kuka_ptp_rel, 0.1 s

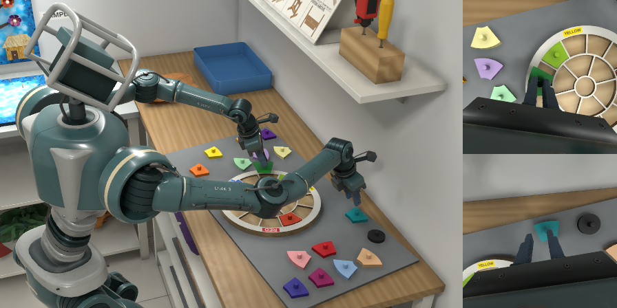R joints 72 32 -61 43 -123 72 23, 687 -378 74, 36 -9 -93, -25 -97 0, 28. L joints 90 -2 -104 55 -92 58 19, 610 -75 88, 33 -20 -92, -65 -76 -7, 11. Torso joints 363. Base. Camera -565 -1196 1179, 57 61 -55, 74 -67 1

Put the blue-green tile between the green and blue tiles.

R: PTP_REL {A1 -0.20, A2 0.15, A3 0.04, A4 -0.49, A5 -0.12, A6 -0.99, A7 -0.24}
L: PTP_REL {A1 -0.50, A2 -0.64, A3 -0.10, A4 -0.78, A5 -0.33, A6 -0.82, A7 -0.71}
L: GRIP(0.2)
